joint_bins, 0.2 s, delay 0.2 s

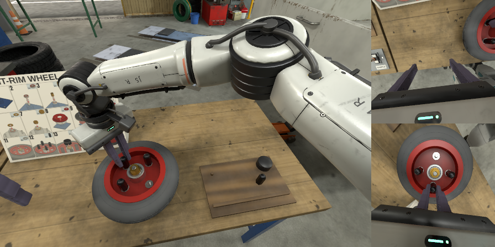R joints 100 -13 -108 65 -72 76 32, 437 128 938, 0 0 -100, -68 74 0, 18. L joints 115 85 -107 127 97 -95 43, 329 361 1003, 0 0 -100, 1 -100 0, 104. Torso joints 394. Base. Camera 149 -13 1364, 68 -11 -72, -16 -99 0

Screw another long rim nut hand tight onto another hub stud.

133 128 122 132 134 122 214 17 128 128 128 128 128 128 128 208 128 128 128 128
